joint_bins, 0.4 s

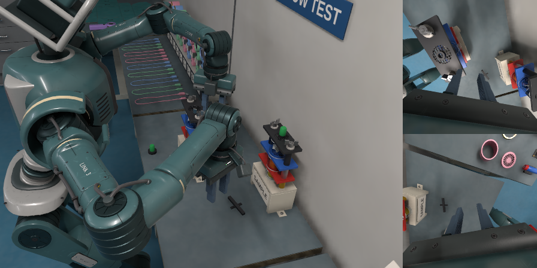R joints 112 75 -103 120 -81 95 -76, 369 -330 196, 0 0 -100, -87 -50 0, 32. L joints 109 3 -94 78 -70 92 -50, 438 -61 251, -1 0 -100, 81 -58 -1, 36. Torso joints 327. Base. Camera 159 -887 790, 23 78 -58, 96 -27 3

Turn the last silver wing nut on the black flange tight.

128 128 128 128 128 128 128 75 133 125 128 145 133 123 179 83 128 128 128 128
